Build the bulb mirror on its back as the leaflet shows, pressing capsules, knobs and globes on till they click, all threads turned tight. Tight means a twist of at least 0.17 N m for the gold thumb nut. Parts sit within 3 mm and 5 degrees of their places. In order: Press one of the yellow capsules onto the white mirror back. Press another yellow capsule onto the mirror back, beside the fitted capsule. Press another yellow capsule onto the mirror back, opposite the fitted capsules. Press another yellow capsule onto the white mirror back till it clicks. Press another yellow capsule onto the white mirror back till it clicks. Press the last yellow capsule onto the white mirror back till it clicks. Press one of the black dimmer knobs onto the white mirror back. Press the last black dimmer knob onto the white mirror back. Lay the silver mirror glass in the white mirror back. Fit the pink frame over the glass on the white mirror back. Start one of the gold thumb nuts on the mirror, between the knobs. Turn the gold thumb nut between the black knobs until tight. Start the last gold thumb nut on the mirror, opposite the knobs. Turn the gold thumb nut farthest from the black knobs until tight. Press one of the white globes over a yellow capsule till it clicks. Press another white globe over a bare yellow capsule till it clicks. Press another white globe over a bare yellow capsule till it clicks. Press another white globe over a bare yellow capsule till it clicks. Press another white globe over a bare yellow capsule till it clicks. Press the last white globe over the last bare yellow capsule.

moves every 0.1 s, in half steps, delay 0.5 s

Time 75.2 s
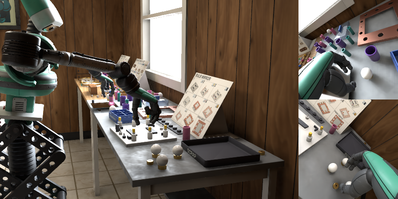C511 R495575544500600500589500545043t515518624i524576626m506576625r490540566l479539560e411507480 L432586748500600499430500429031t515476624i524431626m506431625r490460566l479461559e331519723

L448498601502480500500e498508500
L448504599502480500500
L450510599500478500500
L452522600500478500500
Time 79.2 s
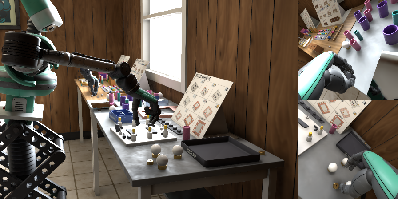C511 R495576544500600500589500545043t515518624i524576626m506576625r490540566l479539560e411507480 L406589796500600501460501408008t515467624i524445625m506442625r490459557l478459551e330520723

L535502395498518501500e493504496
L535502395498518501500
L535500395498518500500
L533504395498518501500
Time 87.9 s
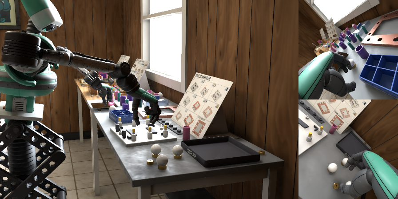C511 R495575544500600500589500545043t515518624i524576626m506576625r490540566l479539560e411507480 L437589711505595530478530407032t515477624i524430625m506430625r490460566l479461560e370524728

L470504602509464498500
L477512581506470499500
L485518554506478501500
L494514525
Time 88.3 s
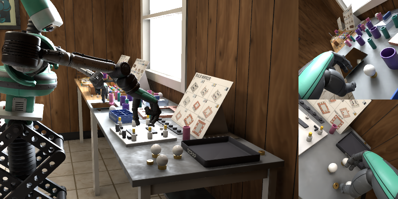C511 R495575544500600500589500545043t515518624i524576626m506576625r490540566l479539560e411507480 L430589734497593537505537407032t515477624i524430625m506430625r490460566l479461560e362523729

L498504508
hold
hold
hold
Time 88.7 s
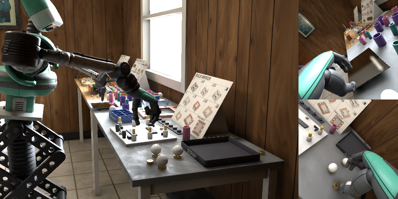C511 R495575544500600500589500545043t515518624i524576626m506576625r490540566l479539560e411507480 L424591752488591539525541412032t515477624i524430625m506430625r490460566l479461560e361524729

hold
L500520498510500502500
L500542498519500505500
L502556499527500506500e557526493
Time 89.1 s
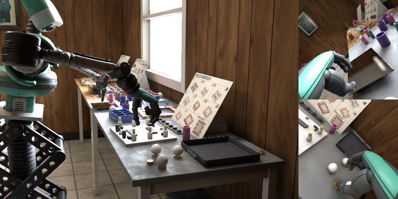C511 R495575544500600500589500545043t515518624i524576626m506576625r490540566l479539560e411507480 L424592753488591540526542413032t515477624i524430625m506430625r490460566l479461560e361524729

L501558502527498506500e560528489
L498548508518500504500
L494536515508500502500
L491518522
L492502527502500500500
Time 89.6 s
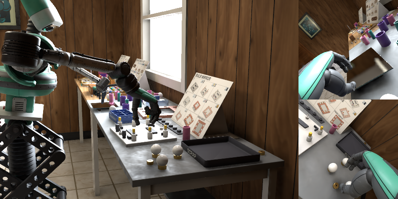C511 R495575544500600500589500545043t515518624i524576626m506576625r490540566l479539560e411507480 L424599753485585551524553419032t515477624i524430625m506430625r490460566l479461560e368527728

L494482517509500504500
L499468504519500506500
L501466496521500505500e517496498
L501474496518500504500e536476496
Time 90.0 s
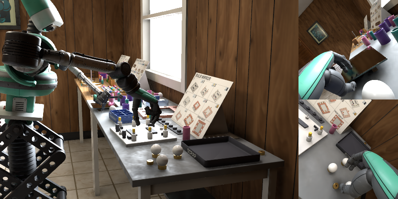C511 R495575544500600500589500545043t515518624i524576626m506576625r490540566l479539560e411507480 L423607756483580558523561424032t515477624i524430625m506430625r490460566l479461560e373531727

L500482498511500505500e536470496
L500488502t501498500
hold
hold
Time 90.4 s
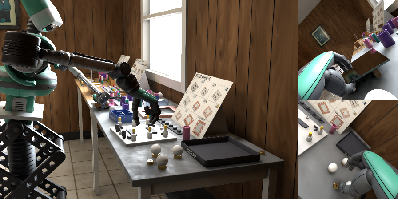C511 R495575544500600500590500545043t515518624i524576626m506576625r490540566l479539560e411507480 L422602759480572566521569431033t515478625i524430625m506430625r490460566l479461560e374531727

Li500502500m500502500
Lt500499500i500505500m500505500
Lm500505500
Li500505500m500505500
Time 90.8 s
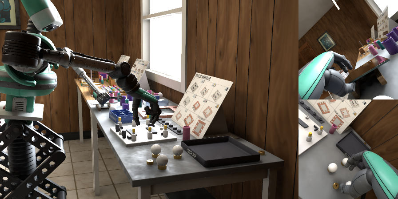C511 R495575544500600500589500545043t515518624i524576626m506576625r490540566l479539560e411507480 L422599759479568570519573435033t515478625i524430625m506430625r490460566l479461560e378527727

Li500505500m500505500
Li500505500m500505500
Li500505500m500505500
Li500505500m500505500
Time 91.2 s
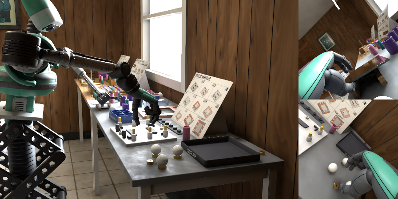C511 R495575544500600500589500545043t515518624i524576626m506576625r490540566l479539560e411507480 L422599759479568570519573434029t515478625i524434625m506434625r490460566l479461560e378527727

Li500506500m500505500
Li499506500m500506500
Li499506500m500506500
Lt500495499i500501499m500501499
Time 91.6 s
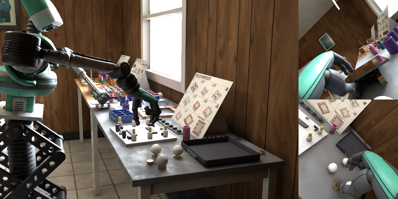C511 R495575544500600500589500545043t515518624i524576626m506576625r490540566l479539560e411507480 L422599759479568570519573434023t515478625i524440626m506440626r490460566l479461560e378527727

Lt500490498i499502498m500501498r500500499l500500499
Lt501486497i499503498m500502498r500500497l500500497
Lt501484496i499505498m499505497l501500497
Lt501489497m499504498r500500497
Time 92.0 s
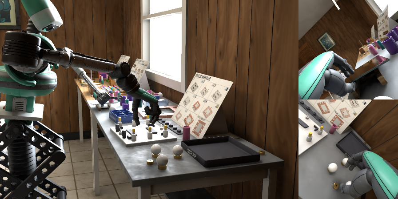C511 R495575544500600500589500545043t515518624i524576626m506576625r490540566l479539560e411507480 L422599759479568570519573434016t515478625i524447626m506447626r490460566l479461560e378527727

Lt501490497i499505498m500505498r500500497l501499497
Li499505499
Lr500500497l500500498
Lr500499497l500500498
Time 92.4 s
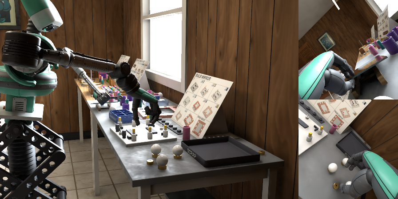C511 R495575544500600500589500545043t515518624i524576626m506576625r490540566l479539560e411507480 L422599759479568570519573434005t515468623i523449624m506448624r490460563l479461557e378527727

hold
hold
Lt500489497m499505498r500499498l500499498
hold
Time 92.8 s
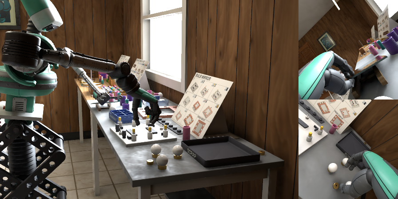C511 R495575544500600500589500545043t515518624i524576626m506576625r490540566l479539560e411507480 L422599759479568570519573435004t516468623i523450625m507449624r490460560l479460554e379527727

L500498500
L500494502t501489497r499499499l500499499
L499490504
L498480508
L494468515
L492456525t501488497i498507498m499506498
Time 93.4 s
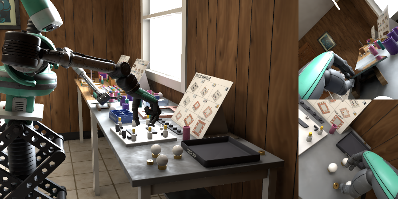C511 R495575544500600500589500545043t515518624i524576626m506576625r490540566l479539560e411507480 L422599759479568570519573435004t515469623i523450625m506449624r490458557l478459551e379527727

L491446531
L489442537
L487444538t501489497i499508497m500506497
L490462524
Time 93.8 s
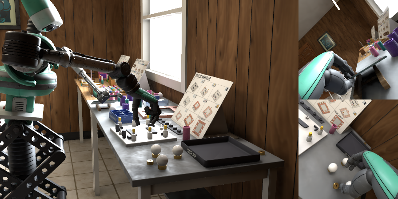C511 R495575544500600500589500545043t515518624i524576626m506576625r490540566l479539560e411507480 L422595761479568570519573435002t515467623i523450625m506450624r490458556l478459551e375525727

L496484509502500499500
hold
hold
L502496500
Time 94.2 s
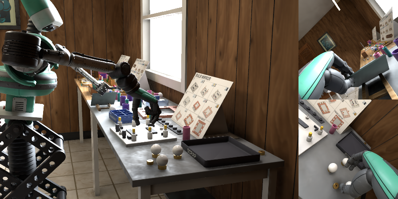C511 R495575544500600500589500545043t515518624i524576626m506576625r490540566l479539560e411507480 L420583768479569570520573434000t515466623i523451625m505451624r490458556l478459551e365521729

L501492504500502502500t502479492i495512494m499510494r500500501l500500501
L497480512t504466484i493519490m498516490
L494466517500500500500t505463481i493521489m498518489
L494450515t505463481i494522488m498518488r500499499
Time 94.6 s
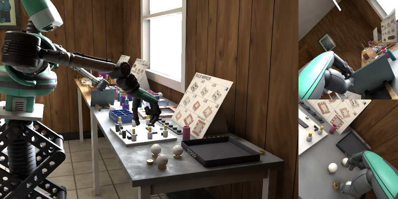C511 R495575544500600500589500545043t515518624i524576626m506576625r490540566l479539560e411507480 L419581770479568570520573435000t516466623i524452625m506451624r490458556l478459551e364521729

L498440508m497519487l501500499
L499432498
L500432492
L501458494
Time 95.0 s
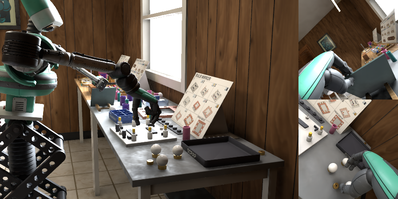C511 R495575544500600500589500545043t515518624i524576626m506576625r490540566l479539560e411507480 L419578772479568570519573434000t515464623i523452625m506452625r490458557l478459552e360520729

L500486498
hold
L500498500
hold
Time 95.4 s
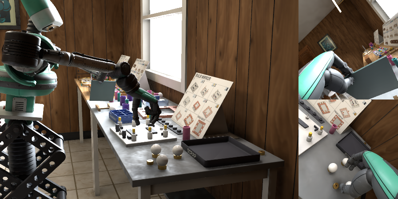C511 R495575544500600500589500545043t515518624i524576626m506576625r490540566l479539560e411507480 L419564772479569570519573434000t515465623i523452625m507451625r490457556l478459551e354519729

hold
Le497508497
hold
L498500500502500500500e497510497
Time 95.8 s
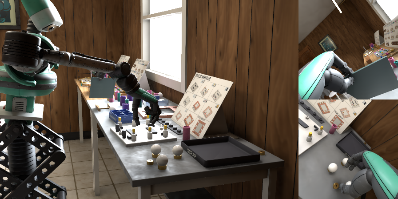C511 R495575544500600500589500545043t515518624i524576626m506576625r490540566l479539560e411507480 L419563772479569570519573434000t515465623i523453625m507451625r490457556l478459551e354519729

L500496498e497512497
Le494510499
hold
Lt506464481m497520486e495510497
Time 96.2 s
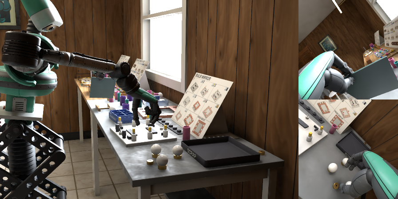C511 R495576544500600500589500545043t515518624i524576626m506576625r490540566l479539560e411507480 L419563772479568570519573434000t515465623i523453625m507451625r490457556l478459551e353520729

hold
hold
Le497510497
hold
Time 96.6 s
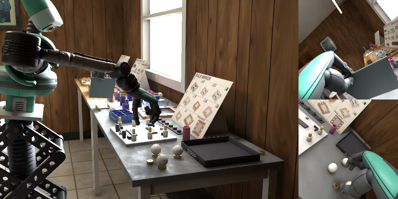C511 R495575544500600500589500545043t515518624i524576626m506576625r490540566l479539560e411507480 L419563772479568570519573435000t515465623i523453625m507451625r490457556l478459551e353522729

Le494510499
hold
Le499516498
hold
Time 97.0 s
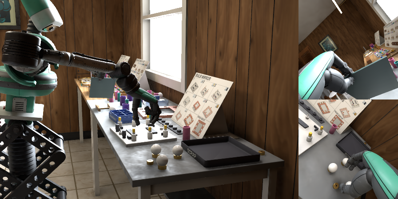C511 R495575544500600500589500545043t515518624i524576626m506576625r490540566l479539560e411507480 L419563772479568570519573435000t515465623i523453625m506451625r490457556l478459551e352524729

Le497516497
Le495516497
Li493522487m497521485e493520496
L500496500e493520496
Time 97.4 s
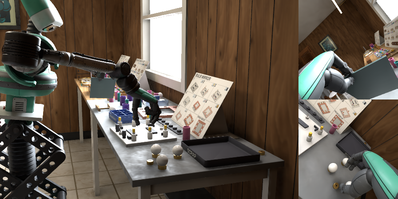C511 R495575544500600500589500545043t515518624i524576626m506576625r490540566l479539560e411507480 L419563772479568570519573435000t515465623i523453625m506452625r490457556l478459551e352526728

L500496500e493526494
L503474497e490542489
L503446495e490562483
L506422481502502499500e501590471
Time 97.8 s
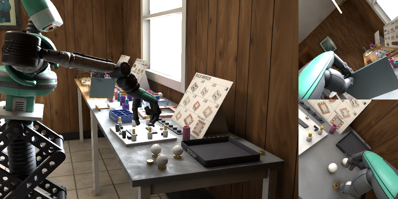C511 R495575544500600500589500545043t515518624i524576626m506576625r490540566l479539560e411507480 L419563772479568570519573434000t515465623i523453625m506452625r490457556l478459551e351530728

L512410466502504499500e523602462
L519424445502514499500e529588462
L529448429502524499500e523570462
L535474414502530499500t507464482i493522487e524566458
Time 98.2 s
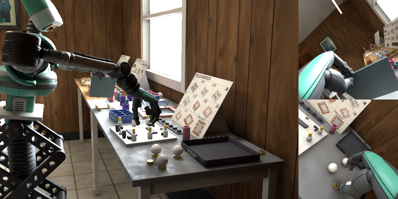C511 R495575544500600500590500545043t515518624i524576626m506576625r490540566l479539560e411507480 L419558771479568570519573434000t515465623i523453625m506452625r490457556l478459551e349539725

L539486404503530497500e528568451
L542498401503530497500e534570442
L544498401503530497500e538568435
L544500399502530499500e540566427
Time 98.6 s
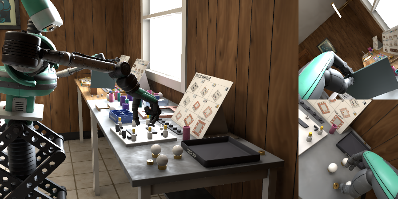C511 R495575544500600500589500545043t515518624i524576626m506576625r490540566l479539560e411507480 L424543761487569571512572432000t515465623i523453625m506452625r490457556l478459551e354558717

L544498399500530498500e539560419
L544500401500530498500e535554412
L544498401501530496500e530542417
L544498401501530496500
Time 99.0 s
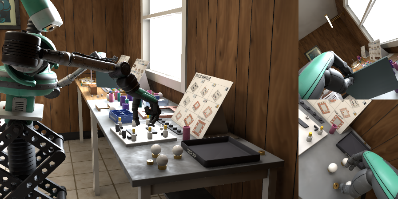C511 R495575544500600500589500545043t515518624i524576626m506576625r490540566l479539560e411507480 L433542740504568573499573432000t515465623i523453625m506452625r490457556l478459551e361572705

L544498401501530496500
L544500401500532498500
L544500401500532498500
L544500401499530498500e528502478
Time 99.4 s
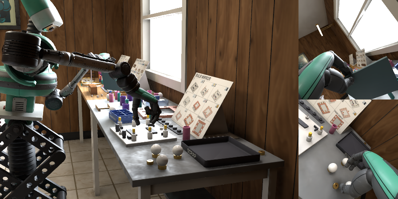C511 R495575544500600500589500545043t515518624i524576626m506576625r490540566l479539560e411507480 L443542718520568570485573434000t515465623i523453625m506452625r490457556l478459551e369584687

L544502401499530498500e530500476
L545502404498530500500e529502474
L545500404498532500500e529500474
L546500402499532498500e534494485
